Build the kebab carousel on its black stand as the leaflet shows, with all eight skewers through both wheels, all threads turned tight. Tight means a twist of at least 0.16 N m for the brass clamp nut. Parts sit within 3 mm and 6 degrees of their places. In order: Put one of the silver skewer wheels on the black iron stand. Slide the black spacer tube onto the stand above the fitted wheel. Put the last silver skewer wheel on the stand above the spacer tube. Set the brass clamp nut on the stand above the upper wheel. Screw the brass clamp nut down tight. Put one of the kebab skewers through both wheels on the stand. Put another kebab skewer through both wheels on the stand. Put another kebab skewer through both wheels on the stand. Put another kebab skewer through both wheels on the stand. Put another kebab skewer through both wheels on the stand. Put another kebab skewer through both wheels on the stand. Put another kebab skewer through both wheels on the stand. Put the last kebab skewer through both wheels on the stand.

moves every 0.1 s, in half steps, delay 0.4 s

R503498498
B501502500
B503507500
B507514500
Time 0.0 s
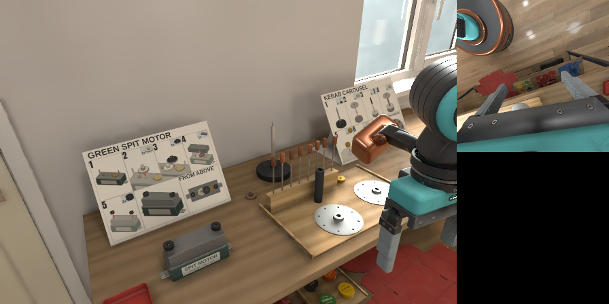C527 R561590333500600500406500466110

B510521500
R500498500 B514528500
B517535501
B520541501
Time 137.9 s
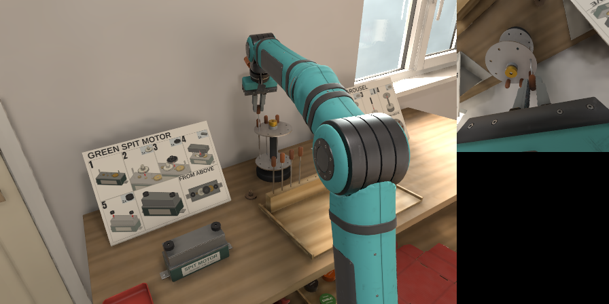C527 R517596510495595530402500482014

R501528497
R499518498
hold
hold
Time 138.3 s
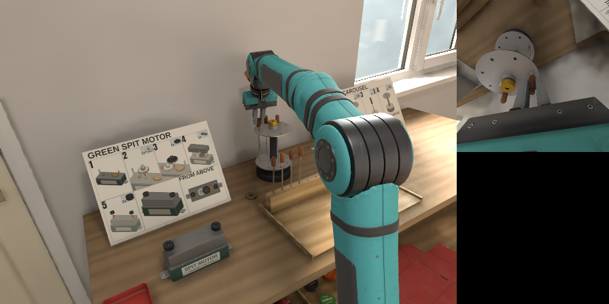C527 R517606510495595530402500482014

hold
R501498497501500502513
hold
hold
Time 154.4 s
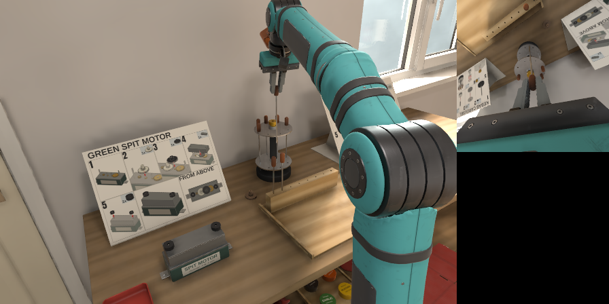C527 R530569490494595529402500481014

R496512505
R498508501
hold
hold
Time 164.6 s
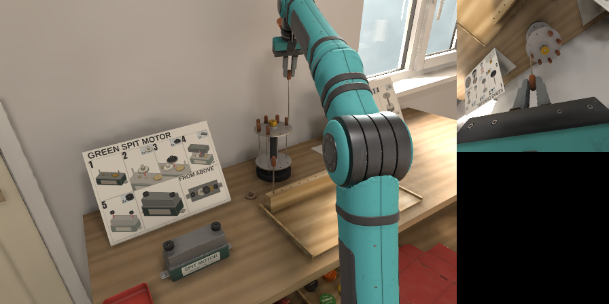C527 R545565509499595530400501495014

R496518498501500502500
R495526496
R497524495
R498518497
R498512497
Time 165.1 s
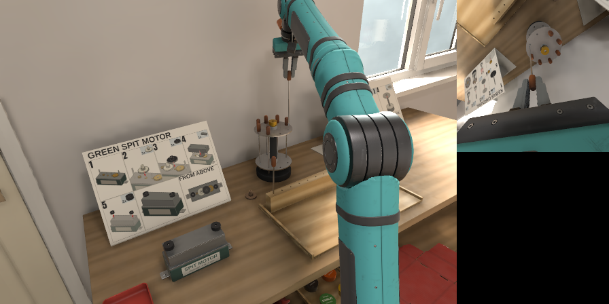C527 R545565509499595530400501495014

R499506498
hold
hold
R500514496
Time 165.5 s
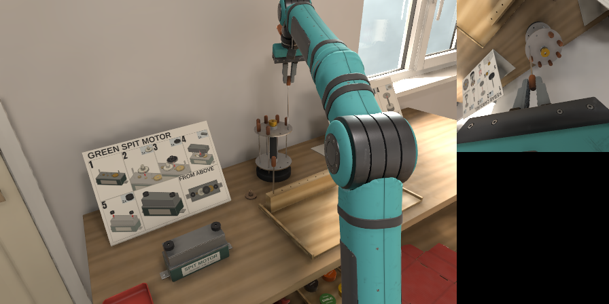C527 R544570509499595530400500495014

R500536496502500499500
R500568496
R499596498
R499616498
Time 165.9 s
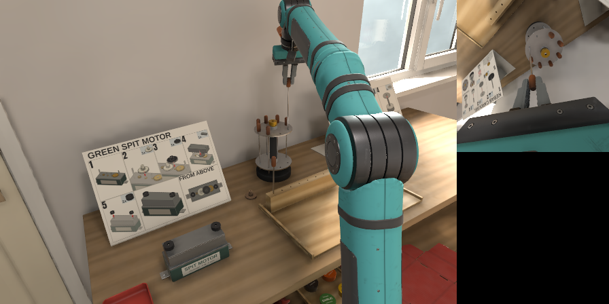C527 R544571509498595530400500495014

R500622496
R500610496
R500590496
R500570496
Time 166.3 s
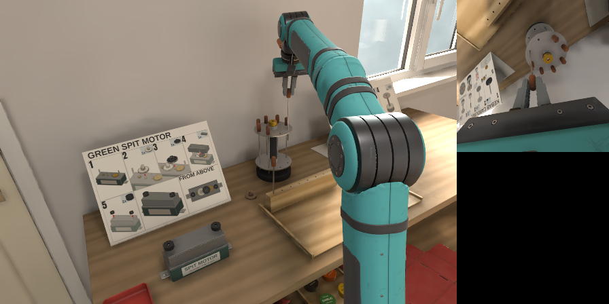C527 R544580509499595531400500495014

R500556496
R498546497
R498538497
R499526498
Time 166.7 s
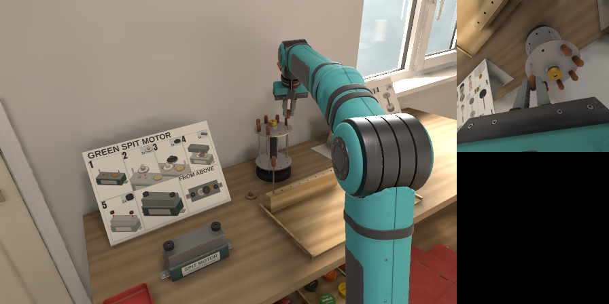C527 R544601509499595531400500495014

R499516498
hold
R499500498
hold
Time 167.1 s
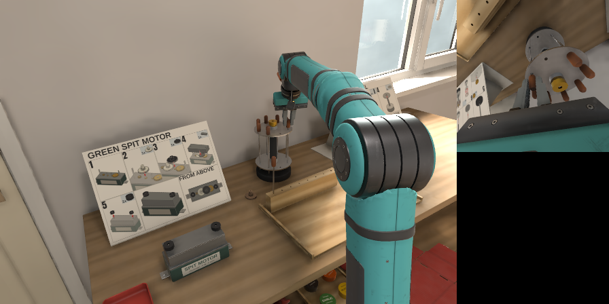C527 R544610509499595531400500495014

hold
R500498496502500499513
hold
hold
R499496498500500500500
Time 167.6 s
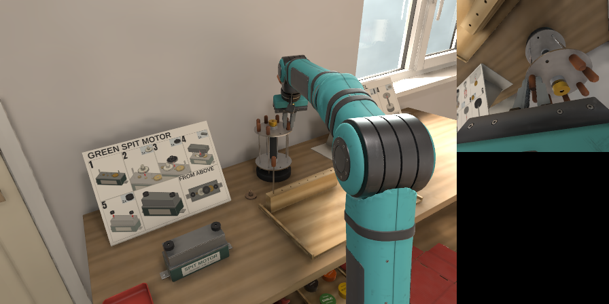C527 R544611509499595531400500495014

R500488496
R499474491
R495456473
R490438450500498500500
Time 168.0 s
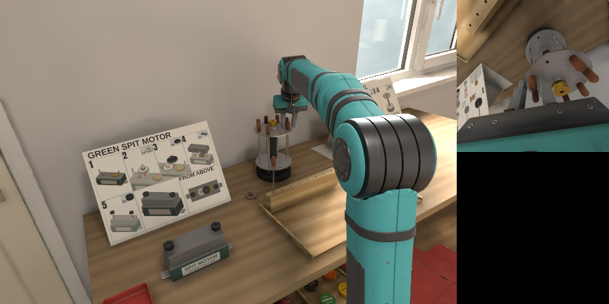C527 R544611509499595531400501495027

R479440421500494500500
R467454394501492502500
R458474375501490502500
R453488364499488503500
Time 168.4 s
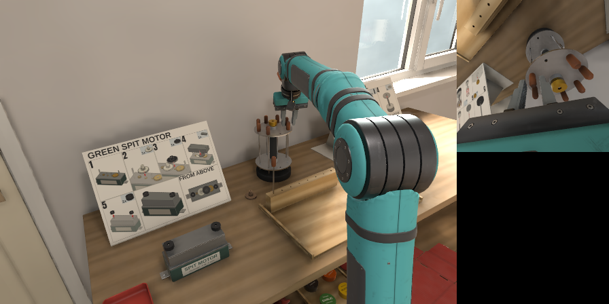C527 R544607507499595531400501495027

R452492363498488501500
R452494363498488501500
R452496363498488501500
R453500364499488503500
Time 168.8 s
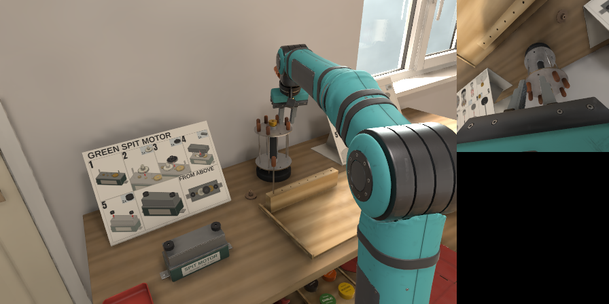C527 R539600490497595531400500491027

R455510379499488503500
R462524406
R473532437498494501500
R484530467
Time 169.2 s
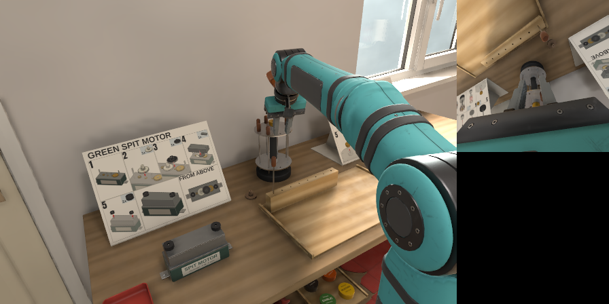C527 R531600467495595531401500484027

R492522486
R498512497
hold
hold
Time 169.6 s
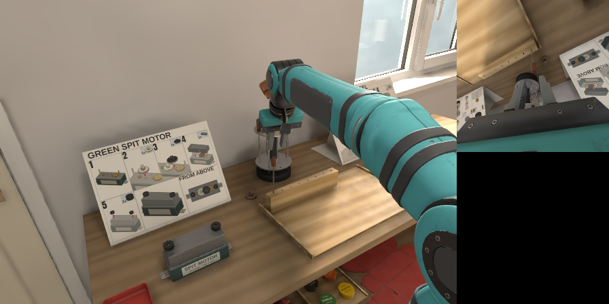C527 R525604452492595530402499479027

hold
hold
hold
R499510503
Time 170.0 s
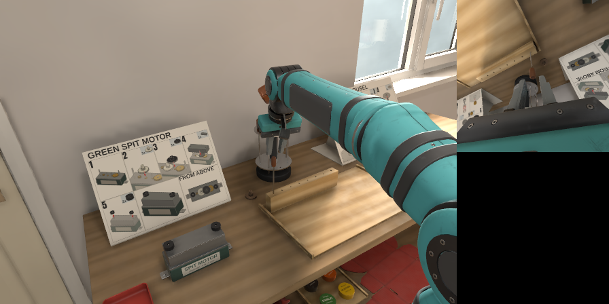C527 R525606451492595530402498479027

R499524506
R497542511
R498550515
R497546514
R497536511
R499520506
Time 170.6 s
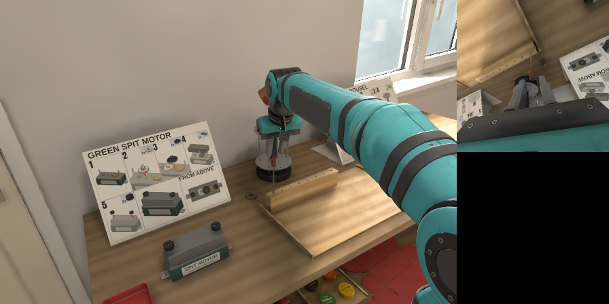C527 R525609452492595530402498479027

R499508503
R500502500
hold
R501498497501498502473
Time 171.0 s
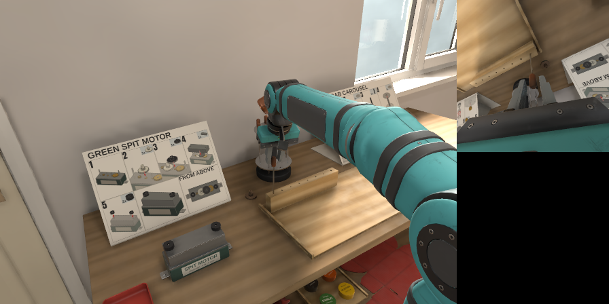C527 R524616455492595530402498479027

hold
hold
R499498498500500500500
hold
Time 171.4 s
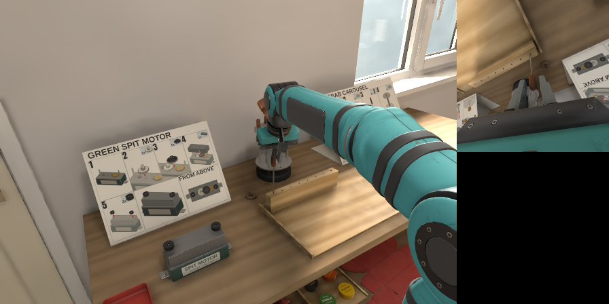C527 R524617455492595530402498479027

hold
hold
R501482497
R501464497
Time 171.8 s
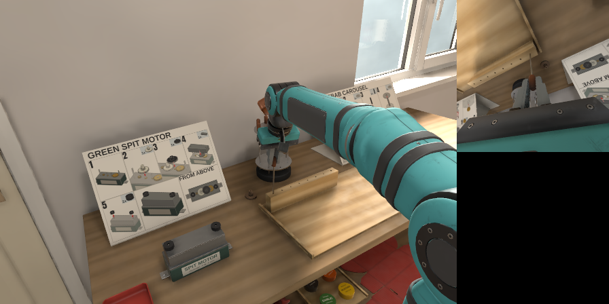C527 R524617455491595530402498478014

R503432498
R503408498
R504386500
R503378505
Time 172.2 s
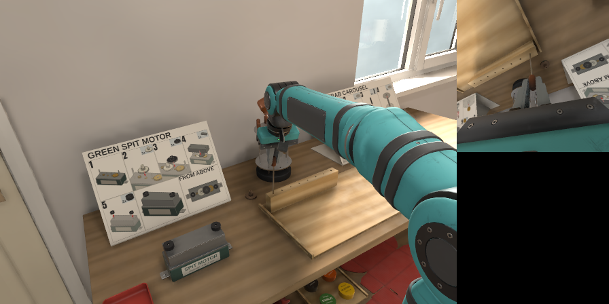C527 R524616455491595530402498478014

R510384527502502499500
R515398554502504499500
R522412581499508498500
R526420599499508498500
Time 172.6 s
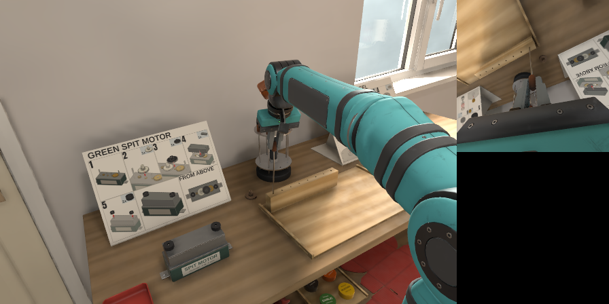C527 R524601455491595530402498478014

R529424607499508498500
R530424609500508500500
R530424609500508500500
R530426609501510497500
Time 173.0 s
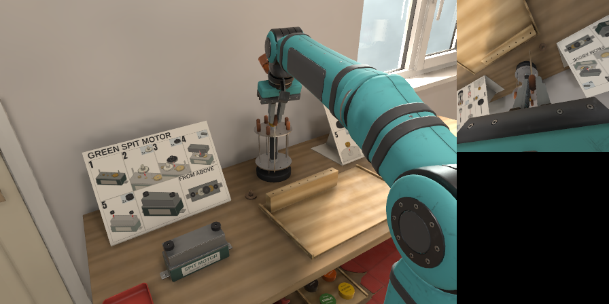C527 R527584464493595530402498481014

R529430604501508497500
R526438595501508497500
R521460576500506500500
R515482559500506500500
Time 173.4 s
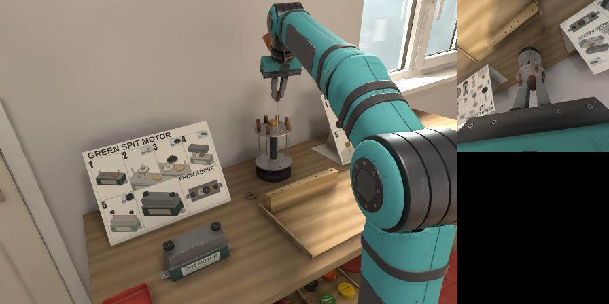C527 R531573480494595530401498485014

R509502534
R503510517
R500512504
hold
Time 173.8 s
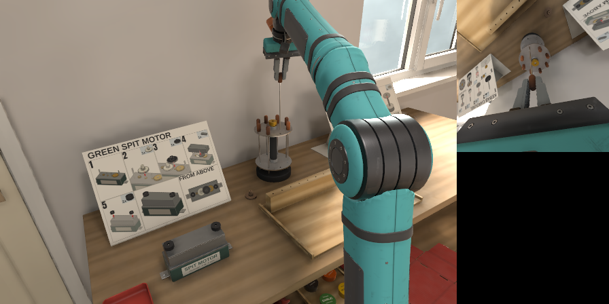C527 R536563498496595530401499489014

hold
hold
hold
R500510496
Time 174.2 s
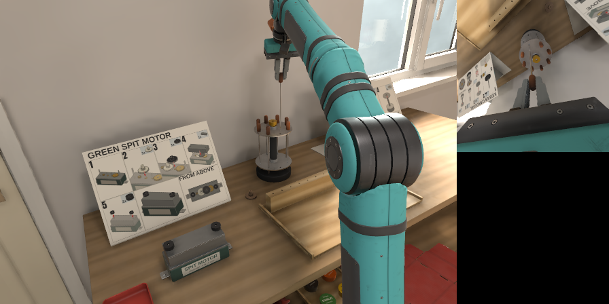C527 R536565502497595530400499491014

R499520494
R499528494
R500526496
R498520497
R498512497
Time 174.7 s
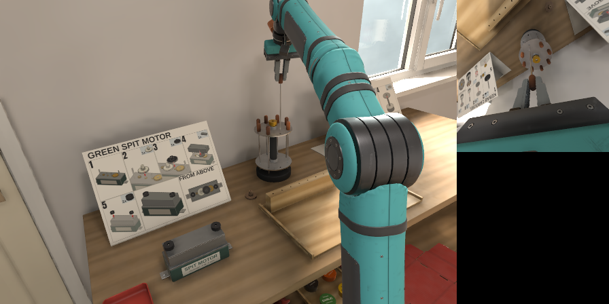C527 R536566502497595530400499491014

R498504497
hold
hold
hold
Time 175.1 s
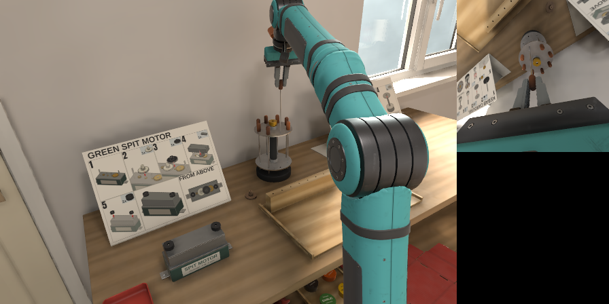C527 R536570501497595530400499491014

R501514497
R501536497
R501570497
R499596498
R499616498
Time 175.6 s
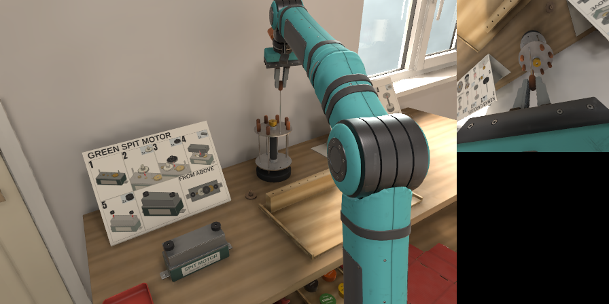C527 R536571501497595530400499491014

R498622497
R500608496
R500590496502500499500
R501570497
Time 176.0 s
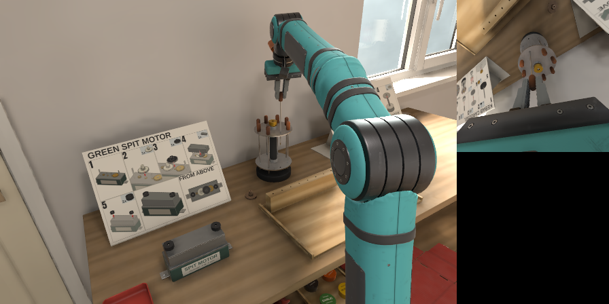C527 R536583501497595530400499491014

R499558498
R499546498
R498540497
R498528497
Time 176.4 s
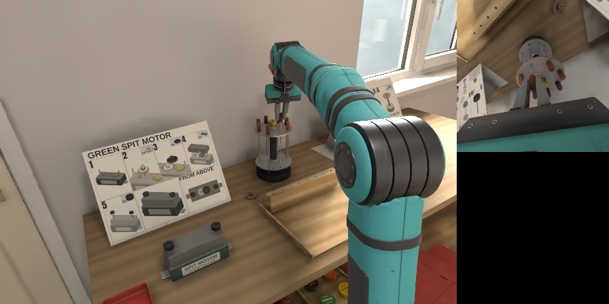C527 R536601501497595530400500491014

R500516496
hold
hold
R499498498
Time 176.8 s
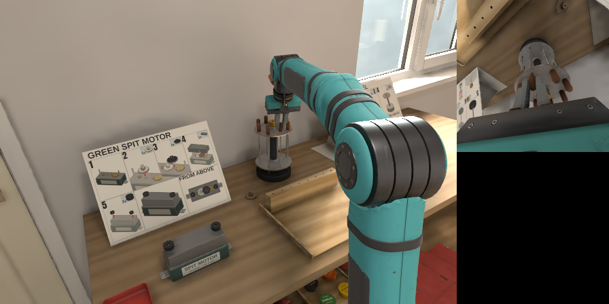C527 R536610501497595530400500491014

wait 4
R499498498
hold
hold
R499498498500500500513
hold
R499498498
hold
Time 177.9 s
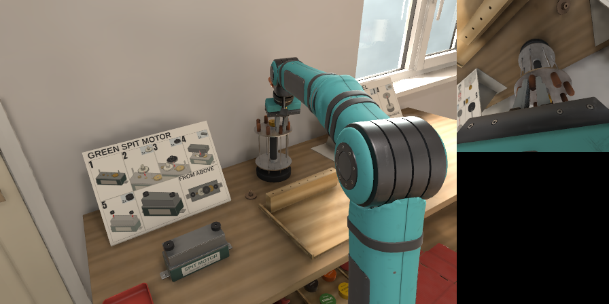C527 R536611501497595530400500491014

R500490496
R499476491
R500450481500500500503
R503424470
R504404453500500500513
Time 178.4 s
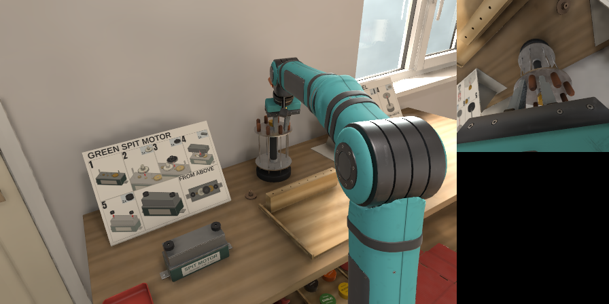C527 R536611501497595530400500491027

R506392437
R506392426500500500512
R506398423
R504414431500500500505
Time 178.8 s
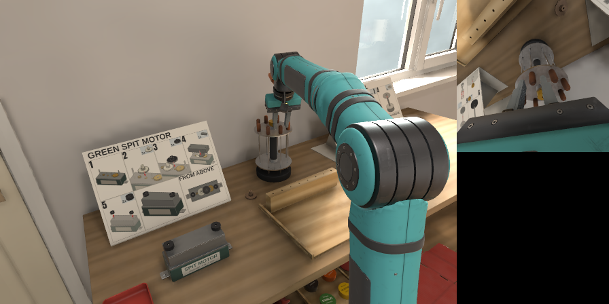C527 R536607500497595530400500491030

R504434446
R503456463
R502476480
hold
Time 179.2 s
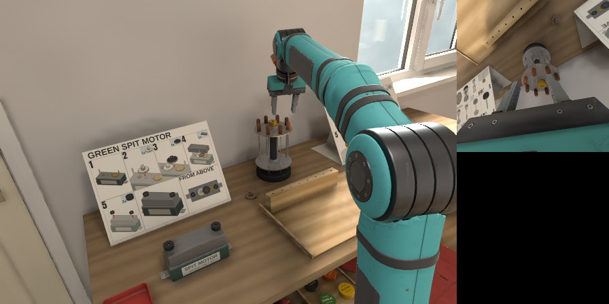C527 R537588489497595530400500491054

R500496496
hold
hold
hold
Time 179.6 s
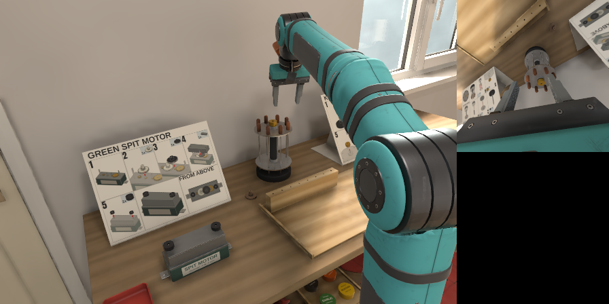C527 R538579481497595530400500491059

hold
hold
hold
hold
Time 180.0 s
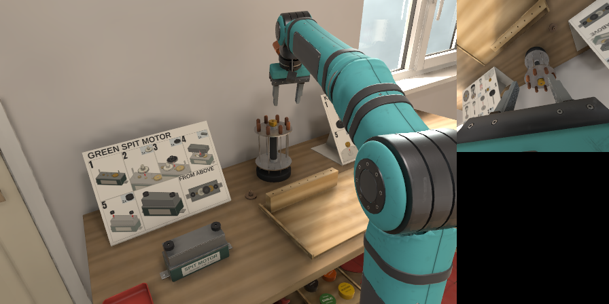C527 R538579481497595530400500491059

hold
hold
hold
hold
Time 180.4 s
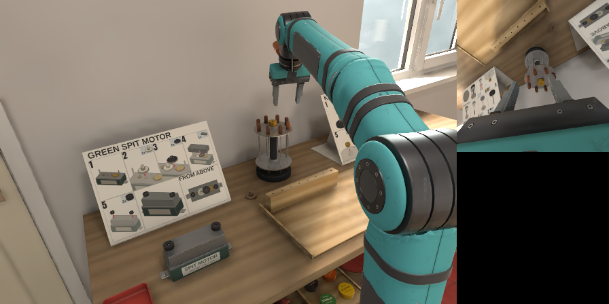C527 R538579481497595530400500491059

done
